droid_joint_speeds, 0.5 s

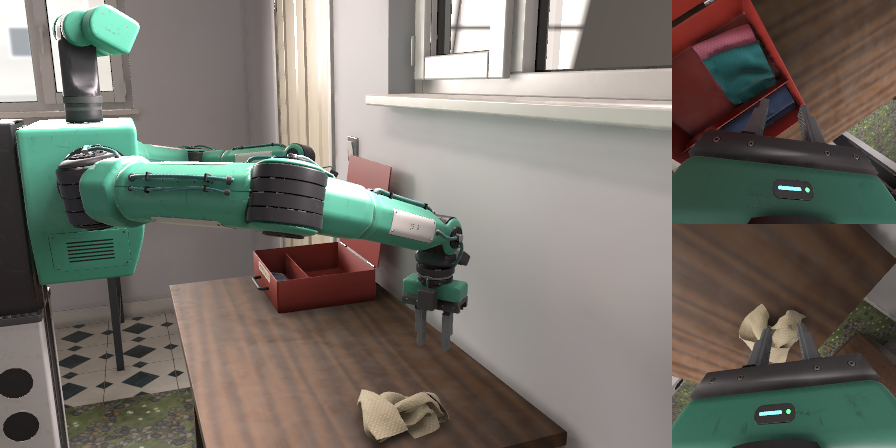R joints 97 53 -115 85 96 -71 -9, 643 -402 140, 0 0 -100, 62 -78 -1, 38. L joints 72 53 -71 101 93 -83 6, 594 239 215, 1 -33 -95, -65 -72 24, 44. Torso joints 685. Base. Camera 130 -1332 618, 32 92 -23, 94 -33 -2

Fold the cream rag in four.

[-0.03, 0.01, 0.05, 0.06, -0.04, -0.01, 0.72, 0.66, -0.13, 0.14, 0.10, 0.17, 0.12, 0.22, -0.26, 0.63, -0.002, 0.000, 0.000, 0.000]
